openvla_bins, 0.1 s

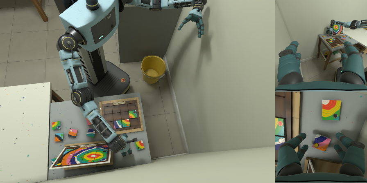R -73 330 1067, 13 30 94, 32 89 -33, 74, tips 19 -45 131, 19 45 131, -19 45 131, -19 -45 131. L 320 -368 1039, -32 94 -14, -94 -33 -3, 112, tips 19 66 131, 19 -66 131, -19 -66 131, -19 66 131. Base. Camera 1939, 6 -37 -93

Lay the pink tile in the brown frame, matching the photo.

128 130 132 128 128 128 113 128 129 128 128 128 128 128 128 128 128 128 128 128 128 128 128 128 128 255 128 128 128 128 128 128 128 128 128 128 128 128 128 128 128
